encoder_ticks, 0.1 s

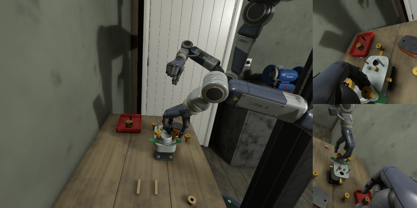R joints 42 12 -3 100 60 -110 -76, 395 -257 227, 16 27 -95, 48 82 31, 10, tips 15 29 125, 15 65 125, 6 43 74, -10 40 66, -21 39 59. L joints -15 2 -1 97 18 -67 -31, 425 41 114, 0 1 -100, -71 71 1, 29, tips 15 -25 124, 24 -69 125, 6 -69 126, -10 -40 66, -21 -39 59. Torso joints 785. Base. Camera 534 518 430, -6 -92 -39, -100 4 6
2531,2187,2017,3186,2729,798,1179,10,15,29,125,15,65,125,6,43,74,-10,40,66,-21,39,59,1876,2074,2036,3149,2254,1288,1694,29,15,-25,124,24,-69,125,6,-69,126,-10,-40,66,-21,-39,59,785,0,0,2048

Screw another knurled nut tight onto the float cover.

2531,2188,2016,3185,2729,799,1179,10,15,28,125,15,65,125,6,44,74,-10,40,66,-21,38,59,1826,2043,1991,3177,2036,1341,2065,29,15,-25,124,24,-69,125,6,-69,125,-10,-41,66,-21,-39,59,785,0,0,2048
